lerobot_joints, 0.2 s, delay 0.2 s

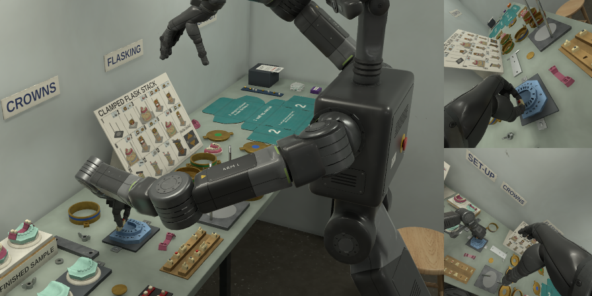R joints 128 4 -83 79 -91 98 -105, 432 73 510, 0 0 -100, 100 0 0, 96, tips 15 -12 123, 21 106 124, 4 106 125, -13 107 122, -28 104 102. L joints 67 33 -73 55 107 -66 -76, 571 195 65, 7 0 -100, -9 100 0, 3, tips 16 -35 124, 16 -60 125, 6 -45 63, -11 -43 56, -22 -41 51. Torso joints 383. Base. Camera -288 1313 944, 40 -81 -43, -90 -44 0
{"right_j1.pos": 127.7, "right_j2.pos": 4.1, "right_j3.pos": -82.6, "right_j4.pos": 78.8, "right_j5.pos": -91.0, "right_j6.pos": 97.6, "right_j7.pos": -105.4, "right_grip.pos": 100, "right_thumb_x.pos": 14.9, "right_thumb_y.pos": -12.0, "right_thumb_z.pos": 123.1, "right_index_x.pos": 21.1, "right_index_y.pos": 105.6, "right_index_z.pos": 124.2, "right_middle_x.pos": 3.9, "right_middle_y.pos": 106.3, "right_middle_z.pos": 125.3, "right_ring_x.pos": -12.6, "right_ring_y.pos": 106.7, "right_ring_z.pos": 121.6, "right_little_x.pos": -28.2, "right_little_y.pos": 104.4, "right_little_z.pos": 102.2, "left_j1.pos": 66.9, "left_j2.pos": 33.0, "left_j3.pos": -72.7, "left_j4.pos": 55.3, "left_j5.pos": 106.6, "left_j6.pos": -65.7, "left_j7.pos": -75.7, "left_grip.pos": 3, "left_thumb_x.pos": 16.0, "left_thumb_y.pos": -35.2, "left_thumb_z.pos": 124.1, "left_index_x.pos": 15.9, "left_index_y.pos": -60.4, "left_index_z.pos": 125.2, "left_middle_x.pos": 6.5, "left_middle_y.pos": -45.1, "left_middle_z.pos": 63.0, "left_ring_x.pos": -10.5, "left_ring_y.pos": -42.6, "left_ring_z.pos": 56.0, "left_little_x.pos": -21.9, "left_little_y.pos": -41.4, "left_little_z.pos": 51.0, "t1.pos": 382.9, "forward.pos": 0.0, "left.pos": 0.0, "turn_left.pos": 0.0}

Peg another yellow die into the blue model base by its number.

{"right_j1.pos": 127.7, "right_j2.pos": 4.0, "right_j3.pos": -82.6, "right_j4.pos": 78.8, "right_j5.pos": -91.0, "right_j6.pos": 97.6, "right_j7.pos": -105.4, "right_grip.pos": 100, "right_thumb_x.pos": 14.9, "right_thumb_y.pos": -12.0, "right_thumb_z.pos": 123.1, "right_index_x.pos": 21.1, "right_index_y.pos": 105.6, "right_index_z.pos": 124.3, "right_middle_x.pos": 3.9, "right_middle_y.pos": 106.3, "right_middle_z.pos": 125.3, "right_ring_x.pos": -12.6, "right_ring_y.pos": 106.7, "right_ring_z.pos": 121.6, "right_little_x.pos": -28.2, "right_little_y.pos": 104.3, "right_little_z.pos": 102.2, "left_j1.pos": 65.5, "left_j2.pos": 33.0, "left_j3.pos": -70.8, "left_j4.pos": 53.6, "left_j5.pos": 108.7, "left_j6.pos": -66.2, "left_j7.pos": -79.8, "left_grip.pos": 0, "left_thumb_x.pos": 16.8, "left_thumb_y.pos": -45.7, "left_thumb_z.pos": 120.7, "left_index_x.pos": 17.3, "left_index_y.pos": -50.4, "left_index_z.pos": 122.1, "left_middle_x.pos": 6.4, "left_middle_y.pos": -45.2, "left_middle_z.pos": 63.0, "left_ring_x.pos": -10.8, "left_ring_y.pos": -42.9, "left_ring_z.pos": 55.7, "left_little_x.pos": -21.4, "left_little_y.pos": -41.4, "left_little_z.pos": 51.0, "t1.pos": 382.8, "forward.pos": 0.0, "left.pos": 0.0, "turn_left.pos": 0.0}
